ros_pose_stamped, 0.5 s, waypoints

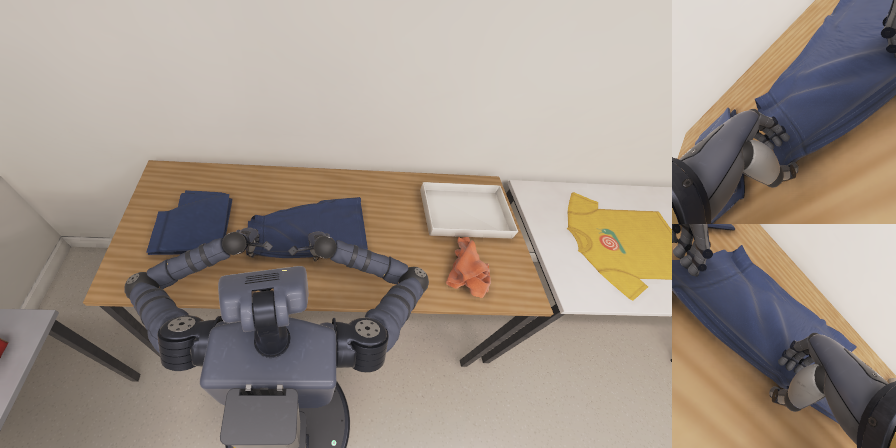R 493 -88 28, 0 0 -100, 98 18 0, 36, tips 15 21 124, 21 73 125, 4 72 125, -13 73 121, -28 75 109. L 502 141 28, 1 0 -100, -100 9 -1, 36, tips 15 -21 124, 21 -72 125, 4 -72 125, -12 -73 122, -28 -74 109. Base. Camera -205 -88 1152, 60 -6 -80, -1 -100 7
right_pose: {position: {x: 0.4926, y: -0.0880, z: 0.0276}, orientation: {x: -0.639, y: -0.769, z: 0.000, w: 0.001}}
right_gripper: {position: 0.0364}
right_thumb: {thumb_x: 0.0151, thumb_y: 0.0209, thumb_z: 0.1244}
right_index: {index_x: 0.0212, index_y: 0.0725, index_z: 0.1253}
right_middle: {middle_x: 0.0038, middle_y: 0.0721, middle_z: 0.1254}
right_ring: {ring_x: -0.0127, ring_y: 0.0729, ring_z: 0.1214}
right_little: {little_x: -0.0277, little_y: 0.0750, little_z: 0.1092}
left_pose: {position: {x: 0.5016, y: 0.1412, z: 0.0277}, orientation: {x: -0.676, y: 0.737, z: -0.001, w: 0.002}}
left_gripper: {position: 0.0362}
left_thumb: {thumb_x: 0.0151, thumb_y: -0.0212, thumb_z: 0.1244}
left_index: {index_x: 0.0211, index_y: -0.0724, index_z: 0.1253}
left_middle: {middle_x: 0.0040, middle_y: -0.0723, middle_z: 0.1250}
left_ring: {ring_x: -0.0124, ring_y: -0.0730, ring_z: 0.1218}
left_little: {little_x: -0.0280, little_y: -0.0744, little_z: 0.1094}
base: {forward: 0.0000, left: 0.0000, turn_left: 0.000}

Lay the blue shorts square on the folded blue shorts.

right_pose: {position: {x: 0.5081, y: -0.1299, z: 0.1050}, orientation: {x: -0.596, y: -0.803, z: 0.000, w: 0.001}}
right_gripper: {position: 0.0366}
right_thumb: {thumb_x: 0.0151, thumb_y: 0.0210, thumb_z: 0.1244}
right_index: {index_x: 0.0212, index_y: 0.0730, index_z: 0.1252}
right_middle: {middle_x: 0.0037, middle_y: 0.0720, middle_z: 0.1254}
right_little: {little_x: -0.0276, little_y: 0.0750, little_z: 0.1091}
left_pose: {position: {x: 0.5106, y: 0.1573, z: 0.0881}, orientation: {x: -0.648, y: 0.762, z: -0.002, w: 0.002}}
left_gripper: {position: 0.0359}
left_thumb: {thumb_x: 0.0150, thumb_y: -0.0214, thumb_z: 0.1244}
left_index: {index_x: 0.0213, index_y: -0.0729, index_z: 0.1252}
left_ring: {ring_x: -0.0127, ring_y: -0.0733, ring_z: 0.1217}
left_little: {little_x: -0.0280, little_y: -0.0745, little_z: 0.1093}
base: {forward: -0.0001, left: 0.0000, turn_left: 0.000}
